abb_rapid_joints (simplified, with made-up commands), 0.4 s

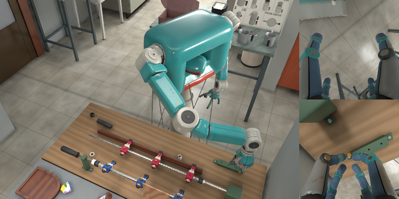R joints 65 20 -67 58 -112 80 95, 534 -111 901, 0 -1 -100, -68 73 0, 21, tips 0 -17 123, 17 0 123, 0 17 123, -18 0 123. L joints -27 35 -44 77 -155 50 -116, -69 358 588, -33 0 -94, -75 -61 27, 126, tips 0 73 123, 73 0 123, 0 -73 123, -73 0 123. Torso joints 569. Base. Camera 841 -854 2032, -58 42 -70, 60 80 -1
T_ROB_R: MoveAbsJ [64.8,19.6,-67.2,57.5,-111.6,80.2,95.4], v10, fine, tool0;
T_ROB_R: g_MoveTo 20.9;
T_ROB_R: Set_thumb [0.0,-17.2,123.2];
T_ROB_R: Set_index [17.3,0.0,122.9];
T_ROB_R: Set_middle [0.0,17.1,123.0];
T_ROB_R: Set_ring [-17.6,0.0,122.7];
T_ROB_L: MoveAbsJ [-26.8,35.3,-44.0,77.1,-154.5,49.9,-116.2], v10, fine, tool0;
T_ROB_L: g_MoveTo 126.1;
T_ROB_L: Set_thumb [0.0,72.7,123.1];
T_ROB_L: Set_index [72.8,0.0,123.1];
T_ROB_L: Set_middle [0.0,-72.8,123.1];
T_ROB_L: Set_ring [-72.8,0.0,123.1];
Set_torso [568.9];
Set_base [0.0,0.0,0.0];

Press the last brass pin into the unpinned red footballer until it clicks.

T_ROB_R: MoveAbsJ [64.1,16.5,-68.1,52.7,-112.4,77.7,93.9], v60, fine, tool0;
T_ROB_R: g_MoveTo 21.2;
T_ROB_R: Set_index [17.8,0.0,122.4];
T_ROB_R: Set_middle [0.0,17.4,123.1];
T_ROB_R: Set_ring [-17.7,0.0,122.6];
